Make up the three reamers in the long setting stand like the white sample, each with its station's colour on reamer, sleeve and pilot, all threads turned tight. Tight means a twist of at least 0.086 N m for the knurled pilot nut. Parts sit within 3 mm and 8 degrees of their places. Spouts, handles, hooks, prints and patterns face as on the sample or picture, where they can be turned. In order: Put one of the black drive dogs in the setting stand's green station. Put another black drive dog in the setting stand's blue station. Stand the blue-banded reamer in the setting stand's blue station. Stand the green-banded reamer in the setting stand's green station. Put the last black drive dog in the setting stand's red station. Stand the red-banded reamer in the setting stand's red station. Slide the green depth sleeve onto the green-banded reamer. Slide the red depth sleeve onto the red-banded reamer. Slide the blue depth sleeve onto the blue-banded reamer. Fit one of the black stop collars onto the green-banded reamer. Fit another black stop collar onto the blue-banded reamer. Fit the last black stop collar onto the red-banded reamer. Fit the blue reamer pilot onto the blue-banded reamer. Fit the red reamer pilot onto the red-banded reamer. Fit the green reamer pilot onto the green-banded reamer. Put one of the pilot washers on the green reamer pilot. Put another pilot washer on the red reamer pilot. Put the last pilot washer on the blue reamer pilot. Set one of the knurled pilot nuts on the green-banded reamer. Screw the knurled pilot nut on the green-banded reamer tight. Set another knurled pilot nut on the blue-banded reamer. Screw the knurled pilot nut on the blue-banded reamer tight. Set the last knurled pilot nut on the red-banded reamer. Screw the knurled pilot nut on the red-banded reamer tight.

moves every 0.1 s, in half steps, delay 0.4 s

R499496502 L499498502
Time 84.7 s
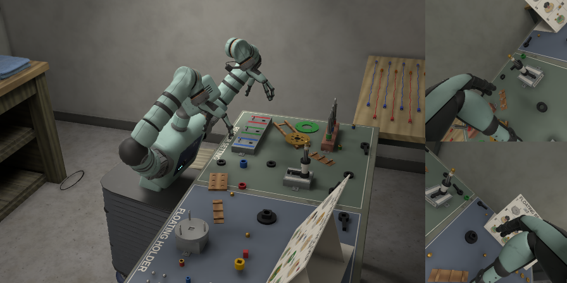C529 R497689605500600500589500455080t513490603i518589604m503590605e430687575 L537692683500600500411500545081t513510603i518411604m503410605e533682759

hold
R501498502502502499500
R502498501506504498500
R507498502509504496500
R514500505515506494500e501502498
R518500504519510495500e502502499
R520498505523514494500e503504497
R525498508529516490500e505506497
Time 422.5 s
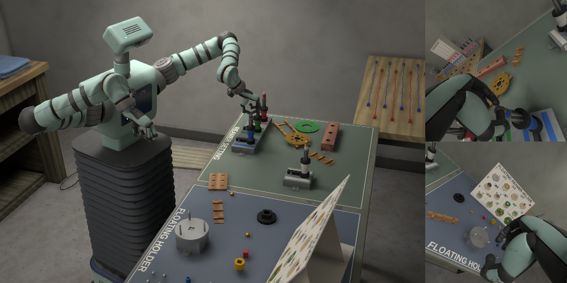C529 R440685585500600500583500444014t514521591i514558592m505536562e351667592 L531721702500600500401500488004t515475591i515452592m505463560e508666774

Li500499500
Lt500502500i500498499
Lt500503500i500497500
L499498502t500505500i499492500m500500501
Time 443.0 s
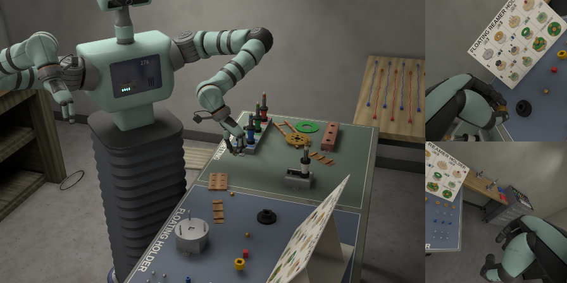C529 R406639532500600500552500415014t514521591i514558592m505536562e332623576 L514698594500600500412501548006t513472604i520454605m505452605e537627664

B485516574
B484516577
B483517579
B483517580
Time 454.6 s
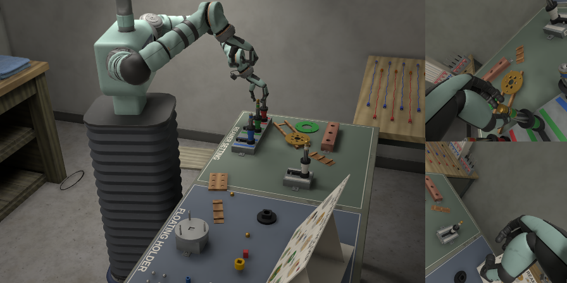C529 R519638619500600500600500492014t514521591i514558592m505536562e438624584 L540716728499600499400499500018t513476604i520445605m505445605e495654797

L497498503502512499500i500504500
L495498505501568502500t500501500i500504500m501500500
L496498507499600502500t501495498i500501499m500501499e475514587
L498498507498610501500t501489496i499503498m500503498
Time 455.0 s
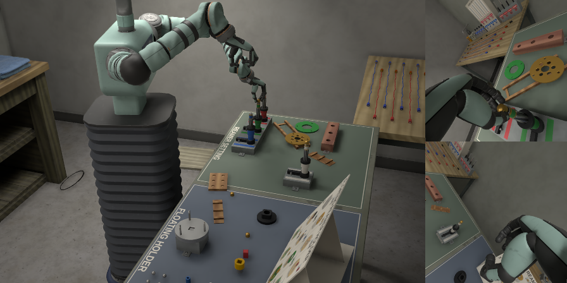C529 R519639619500600500600500492014t514521591i514558592m505536562e438624584 L540716728500600499421500439011t513472604i520448605m505449605e498653783

L499498504499612498500t501484494i499504498m499506497
L498498501499614498500t500487495i499505498
L498498501500608500500t499488496i499506498
L500496500498600501500t499489496
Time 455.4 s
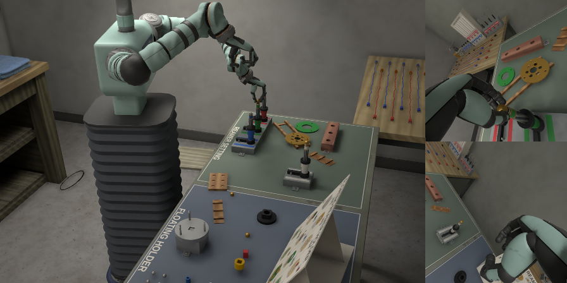C529 R519638619500600500600500492014t514521591i514558592m505536562e438623583 L540716728499600500401499483009t513472605i520451605m506450605e494655797

L501496502498594501500
L503496503498592501500
L502496501498592501500e505544480
L500496500498598501500
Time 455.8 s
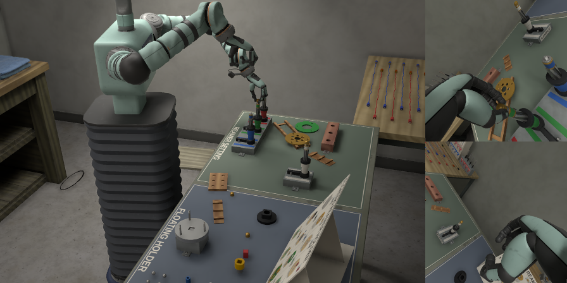C529 R519639619500600500600500492014t514521591i514558592m505536562e438623583 L540717729499600501421499561006t514469604i520451605m505451605e489653807

L498496501498606501500
L498496501498610501500
L498494499498608501500t498490497i499505499
L498494499500546500500t499496498i499502499m500502499
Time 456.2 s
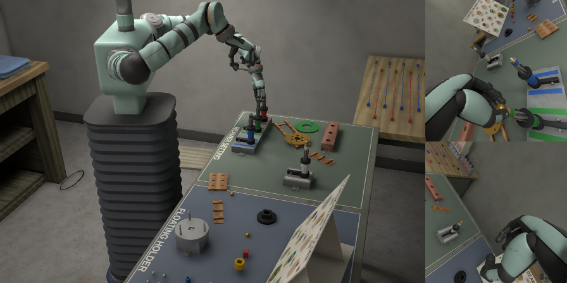C529 R519639619500600500600500492014t514521591i514558592m505536562e438623583 L540717729500600502478498598006t514469604i520451605m505451605e491659804

L498496499502456499500t500501500i500500499m500499500
L495496505502404499500i500499500e473488586
L494496510499390498500t501501500i500498500m500498500
L496496507499392498500t501501500i500497500m500498500
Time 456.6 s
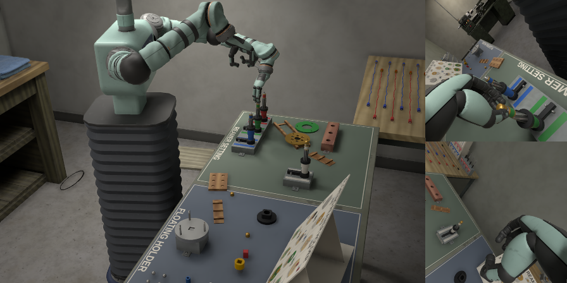C529 R519639619500600500600500492014t514521591i514558592m505536562e438623584 L540716728500600499551501586006t514469604i521451605m505451605e495663789

L498498501498398501500t501502500i500497500m500497500
L499498496498404501500t500502500
L497498497498408501500t500502500e498492507
L498496499499406498500t499502500
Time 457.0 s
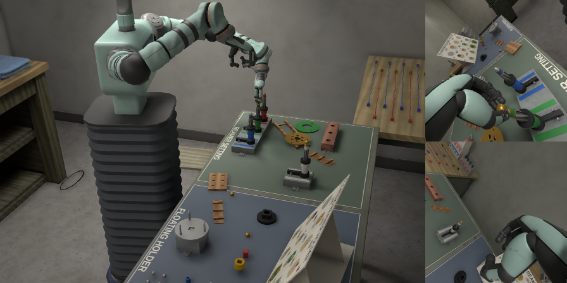C529 R519638619500600500600500492014t514521591i514558592m505536562e437623583 L540716729500600502486498599010t514472604i520449605m505448605e490658805

L500496500499398498500t499502500i500499500
L501494502499392498500t499502500m501499500
L499496502499388498500
L499496502502386499500t499498500i499501500m501502500
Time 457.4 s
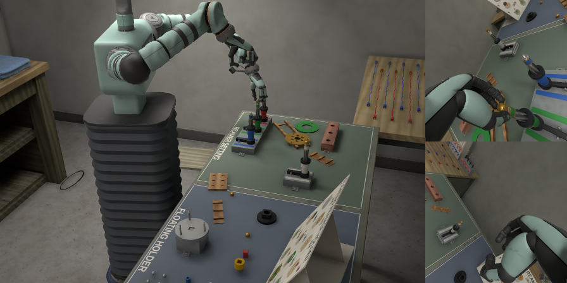C529 R519639619500600500600500492014t514521591i514558592m505536562e438623584 L540717729499600501430499572015t514473604i521447605m505446605e489653808

L498496501502388499500t499496500i499503500m500504500
L498498501502398499500m500504500
L498498501504436499500t500496500i500503500m500505500
L497496503502484501500t500497500i500503500m500505500
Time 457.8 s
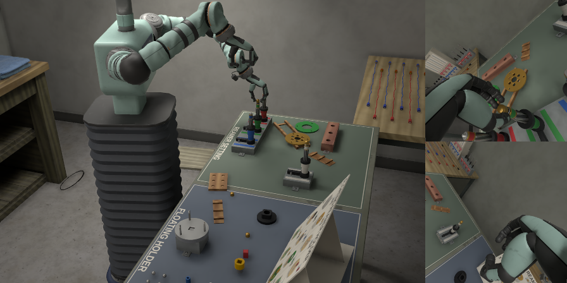C529 R519638619500600500600500492014t514521591i514558592m505536562e438623584 L540716729499600499401499490018t513476604i521446605m505445605e495657794

L497496505501542502500t500501500m500505500
L497498505500586500500t501498499i500499500m500501499
L497498505500606500500t501492498i500501500m500501499
L497498505500612500500t501487496i499503499m499503498e470502582
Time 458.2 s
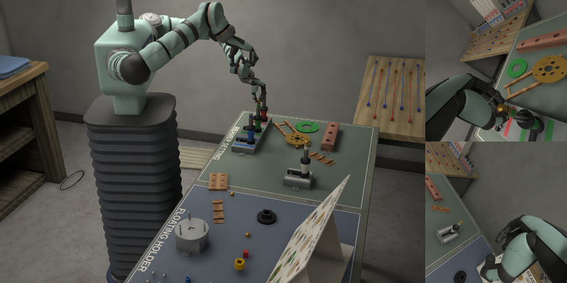C529 R519639618500600500600500492014t514521591i514558592m505536562e438623584 L540716728501600500423500436010t512472604i520448605m506450605e498655783

L499498502500614500500t501488496i499506498m499504498
L498498501498612501500i499509497m500505498
L498498501498606501500
L499498502498600501500m500502499
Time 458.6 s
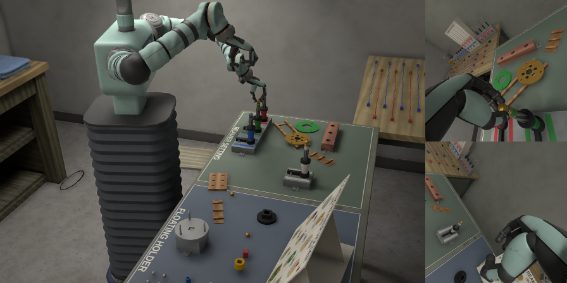C529 R519638619500600500600500492014t514521591i514558592m505536562e438623583 L540716728499600500400499493008t513470604i520448605m506452605e493658799

L501496502498598501500t501491497i498509497
L502496501498596499500i498510497m500499500
L502496501498598499500
L498496501498604501500
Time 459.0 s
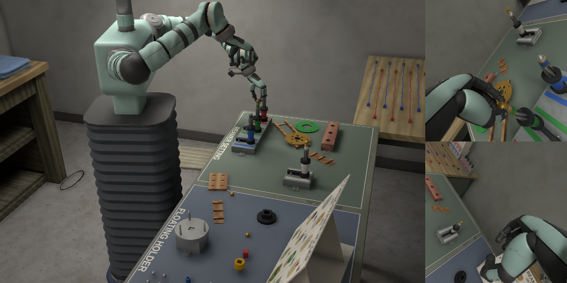C529 R519639619500600500600500492014t514521591i514558592m505536562e438623583 L540717728499600501427498568003t513468603i521448605m505457603e489655808

L496496499498610501500
L498496499498612501500
L498496499500592500500
L496494499500546500500
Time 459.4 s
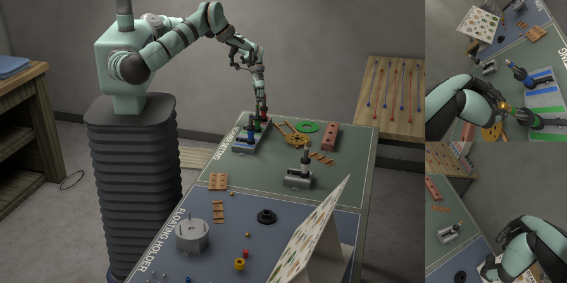C529 R519639619500600500600500492014t514521591i514558592m505536562e438623584 L540717729500600501492499600004t512468603i521448605m505456603e491661801

hold
hold
L497496505501500498500
hold
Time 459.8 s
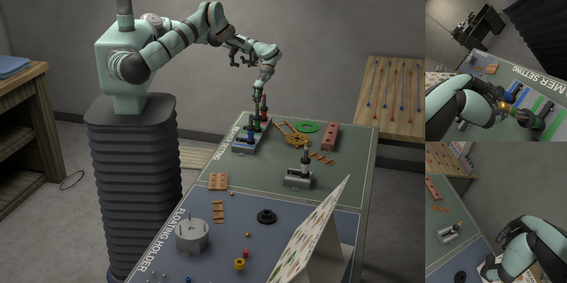C529 R519639619500600500600500492014t514521591i514558592m505536562e438623584 L540717728500600499559501581004t512468603i521448605m505456603e496663785

hold
hold
L499496502500454500500t501495498i498506498e491496546
L497496503500406500500t500499500i500501500
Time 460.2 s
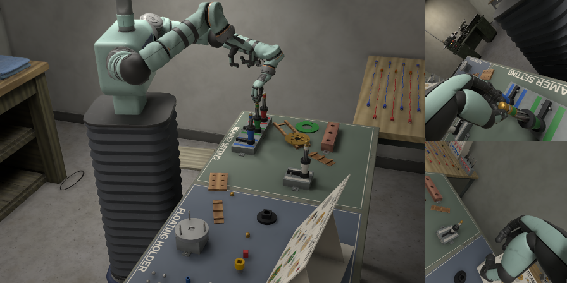C529 R519638619500600500600500492014t514521591i514558592m505536562e438623583 L540717728500600499561500580004t512468603i521448605m505456603e496663785

L495496505500390500500t501501500i500499500m500499500
L496496507500390500500t501501500i500498500m500498500
L497498503499394498500t501502500i500498500m500497500
L496498499498400499500t501503500i500497500m500497500
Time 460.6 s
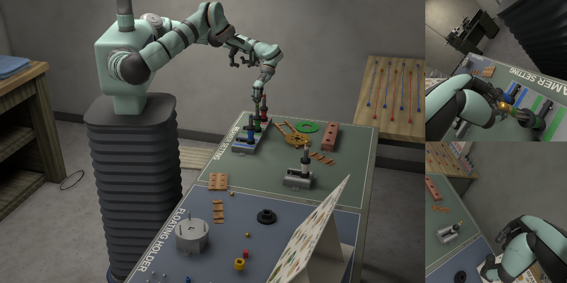C529 R519639618500600500600500492014t514521591i514558592m505536562e438623583 L541717728500600501540499592004t511469603i521448605m505456603e494662795

L495496497498406501500t500503500m500497500
L497496497498408501500t500503500i500499500m500496501e499502502
L499496498498404499500m500496501
L501496502499396498500
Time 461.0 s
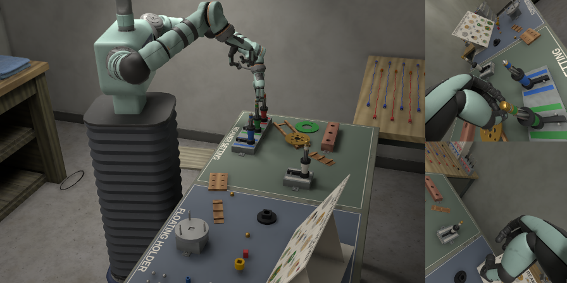C529 R519638620500600500600500492014t514521591i514558592m505536562e438623583 L540717729500600502461498592008t512470603i521446606m505453603e489654807

L499496502499390498500m500497501
L499496502499388498500t501501501
L498498501502388499500t501498501i499506500m500502501
L498498501504390499500m500503501
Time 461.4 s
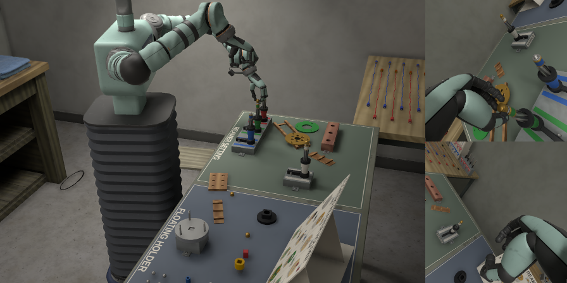C529 R519639619500600500600500492014t514521591i514558592m505536562e438623584 L540717728499600500410499544014t512474604i521445606m505449604e491656805

L498496501504406499500t500496501i499506500m500504501
L498496501502448499500t500501500i500507499m500504500
L497498503501502502500i500502500m500505500
L495498505501558502500t501496499i500502499m500501499
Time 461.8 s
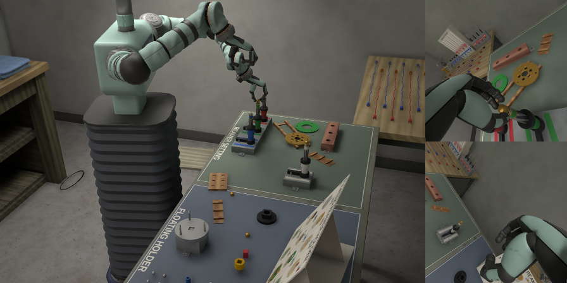C529 R519638619500600500600500492014t514521591i514558592m505536562e438623584 L540716729500600499404499473015t512474604i521445606m505447605e495657793

L496498507500596500500t501489497i499502499m500502499e479514576
L497498505500610500500t501483495i499505498m500503498
L499498502500612500500t501484495i498507498m500505498
L498498501498612501500i498509497m500505497
